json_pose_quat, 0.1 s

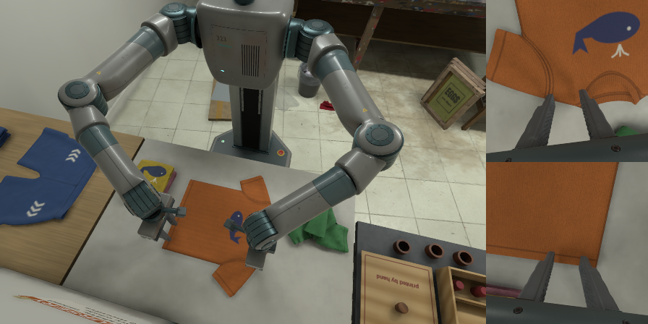R 701 -95 35, 0 0 -100, 100 0 0, 42. L 703 207 35, 0 0 -100, -100 1 0, 42. Base. Camera 878 220 875, -50 -15 -85, -25 97 -2
{"right": {"position": [0.701, -0.095, 0.035], "rotation": [0.000, -0.709, -0.705, -0.001], "gripper": 0.042}, "left": {"position": [0.703, 0.207, 0.035], "rotation": [0.001, -0.705, 0.709, 0.002], "gripper": 0.042}, "base": [0.000, 0.000, 0.000]}

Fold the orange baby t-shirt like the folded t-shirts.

{"right": {"position": [0.701, -0.095, 0.033]}, "left": {"position": [0.702, 0.206, 0.034]}}
